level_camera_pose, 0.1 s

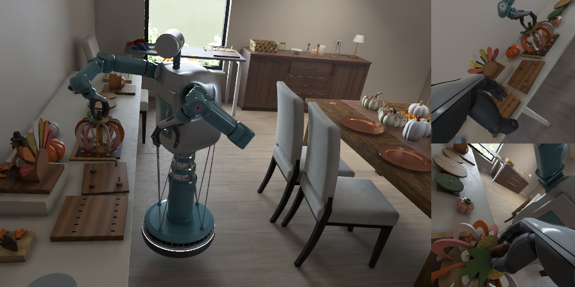R -526 711 1668, 1 100 -1, 64 0 77, 33, tips 14 23 125, 24 70 125, 6 71 125. L -128 625 1243, 0 100 0, 100 0 -8, 52, tips 15 -13 124, 24 -80 126, 7 -80 126. Base. Camera 907, 5 43 90, 99 -11 0
R369678667501600499564500577033t500500500i500500500m500500500 L468656561500600500600500492052t500500500i500500500m500500500 B500500500

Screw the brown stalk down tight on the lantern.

R369678667500600500529500596033t500499500i500499500m500501500 L468656561500600500600500492053
